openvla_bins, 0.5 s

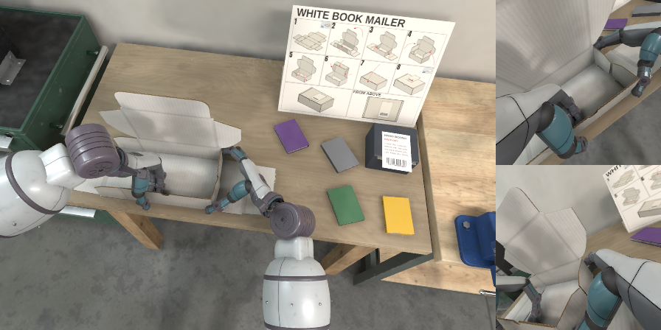R -91 38 874, -90 10 43, 13 -88 46, 119, tips 20 -28 143, 31 144 143, 7 144 146. L -253 82 850, -2 79 62, -25 60 -76, 34, tips 21 -31 153, 30 -86 154, 6 -84 154. Base. Camera 1698, 2 -46 -89

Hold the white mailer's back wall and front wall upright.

128 128 128 128 128 128 255 128 133 129 127 125 130 128 124 130 125 109 76 177 139 119 112 128 135 128 128 125 127 129 127 126 128 128 128
